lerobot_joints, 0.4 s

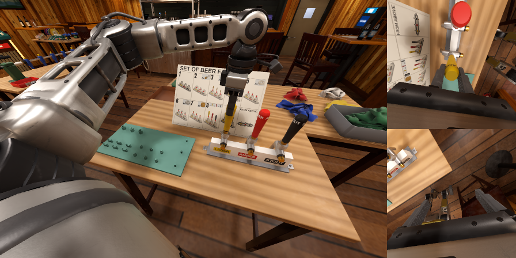R joints 120 61 -90 106 113 -111 50, 376 -282 311, 0 0 -100, 0 -100 0, 110. L joints 106 35 -93 91 103 -95 -21, 471 148 223, 0 0 -100, -97 -23 0, 30. Torso joints 456. Base. Head 34 42. Camera 108 47 455, 61 42 -67, 57 -82 0
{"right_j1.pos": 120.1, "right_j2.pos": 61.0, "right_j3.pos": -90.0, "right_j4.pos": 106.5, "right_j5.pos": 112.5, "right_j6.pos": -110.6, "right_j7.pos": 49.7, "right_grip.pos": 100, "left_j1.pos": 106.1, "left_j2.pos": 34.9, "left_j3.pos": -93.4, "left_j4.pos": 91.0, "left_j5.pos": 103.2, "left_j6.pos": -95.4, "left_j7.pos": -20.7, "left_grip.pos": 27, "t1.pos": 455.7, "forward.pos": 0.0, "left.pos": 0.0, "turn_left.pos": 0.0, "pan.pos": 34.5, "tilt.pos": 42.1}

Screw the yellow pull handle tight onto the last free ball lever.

{"right_j1.pos": 120.1, "right_j2.pos": 61.0, "right_j3.pos": -90.0, "right_j4.pos": 106.4, "right_j5.pos": 112.5, "right_j6.pos": -110.5, "right_j7.pos": 49.6, "right_grip.pos": 100, "left_j1.pos": 104.2, "left_j2.pos": 34.8, "left_j3.pos": -91.4, "left_j4.pos": 90.5, "left_j5.pos": 101.9, "left_j6.pos": -96.4, "left_j7.pos": -69.9, "left_grip.pos": 0, "t1.pos": 456.3, "forward.pos": 0.0, "left.pos": -0.1, "turn_left.pos": 0.0, "pan.pos": 34.4, "tilt.pos": 42.0}
